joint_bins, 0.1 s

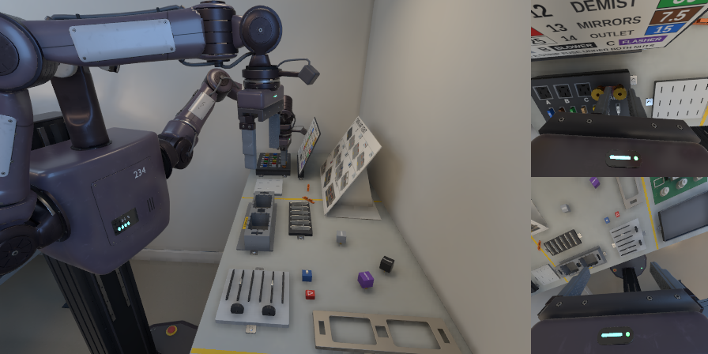R joints 166 -13 -139 70 -21 91 -159, 437 80 355, 0 0 -100, 0 -100 0, 110. L joints -3 126 -44 73 -54 47 83, 271 725 66, 1 1 -100, 13 -99 0, 30. Torso joints 622. Base. Camera 629 -380 536, -34 84 -43, 93 37 -2

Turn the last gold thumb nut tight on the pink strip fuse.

128 128 128 128 128 128 128 255 128 128 128 128 128 128 129 0 128 128 128 128
